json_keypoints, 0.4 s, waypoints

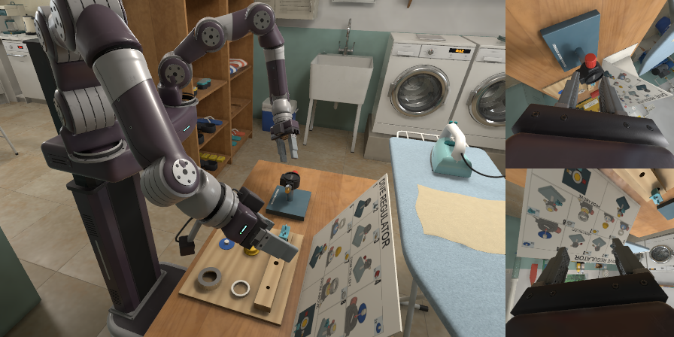R 538 -295 1072, 60 41 -68, -67 72 -15, 76. L 452 224 952, 35 -61 -71, 82 -17 55, 36. Base. Camera 621 -679 1453, -27 81 -52, 95 32 1
{"right": {"points": [466.2, -344.8, 1153.8, 570.5, -329.7, 1079.1, 506.2, -260.4, 1064.5]}, "left": {"points": [410.4, 297.1, 1037.0, 474.8, 219.1, 966.8, 429.0, 228.7, 936.3]}, "base": [0.0, 0.0, 0.000]}

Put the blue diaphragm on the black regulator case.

{"right": {"points": [466.4, -345.3, 1153.6, 570.8, -330.4, 1078.8, 506.5, -261.1, 1064.2]}, "left": {"points": [402.5, 220.4, 1069.2, 425.8, 129.8, 988.4, 400.3, 171.5, 955.7]}, "base": [0.0, -0.2, 0.000]}
